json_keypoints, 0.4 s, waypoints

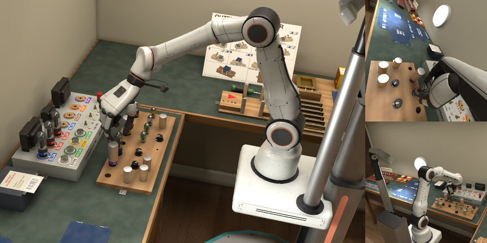R 625 36 106, 1 1 -100, 63 77 1, 24, tips 21 35 177, 21 98 178, 9 62 105, -14 57 93, -30 55 84. Base. Camera 232 1339 1152, 10 -81 -58, -98 -19 9
{"arm": {"points": [624.0, 34.8, 225.6, 611.0, 18.9, 105.4, 638.5, 52.7, 105.8], "thumb": [21.3, 35.1, 176.7], "index": [21.3, 98.4, 178.0], "middle": [8.8, 61.5, 104.8], "ring": [-14.2, 57.1, 93.4], "little": [-30.0, 55.4, 84.4]}, "base": [0.0, 0.0, 0.000]}

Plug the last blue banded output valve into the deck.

{"arm": {"points": [624.4, 33.9, 225.8, 614.9, 22.3, 105.6, 635.4, 47.4, 105.9], "thumb": [21.4, 43.1, 176.7], "index": [21.5, 90.4, 178.1], "middle": [8.7, 61.9, 105.4], "ring": [-14.4, 57.0, 93.5], "little": [-29.7, 55.4, 84.2]}}
